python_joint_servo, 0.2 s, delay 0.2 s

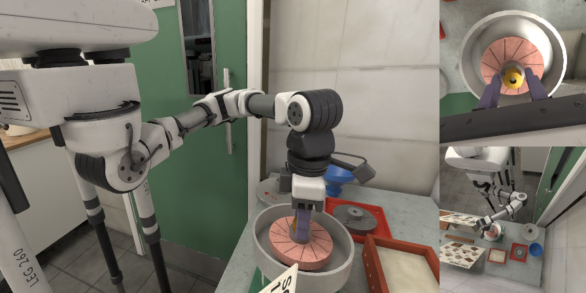R joints -83 95 77 130 77 96 124, 582 109 201, 0 -1 -100, 15 -99 1, 42. Torso joints 655. Base. Camera 595 -263 513, -40 83 -38, 91 42 -5
arm.servo_j([-1.452, 1.660, 1.343, 2.261, 1.349, 1.680, 2.163])
arm.gripper.move(0.042)
torso.move(0.655)
base.move(0.000, 0.000, 0.000)

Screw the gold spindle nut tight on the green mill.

arm.servo_j([-1.467, 1.735, 1.378, 2.260, 1.313, 1.606, 1.403])
